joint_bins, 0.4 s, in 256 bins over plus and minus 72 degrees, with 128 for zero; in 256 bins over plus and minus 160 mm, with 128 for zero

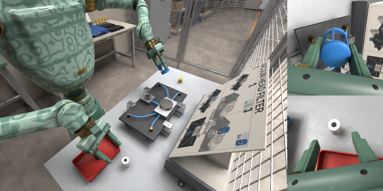R joints 38 52 -63 110 40 -70 -103, 496 -248 85, 62 5 -78, 10 -100 1, 60. L joints 85 60 -104 119 53 -61 160, 507 241 185, 63 -13 -77, 67 -42 62, 46. Torso joints 410. Camera 686 -394 568, -31 66 -68, 90 43 1

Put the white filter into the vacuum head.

133 123 127 120 135 128 121 138 128 128 128 128 128 128 128 79 128
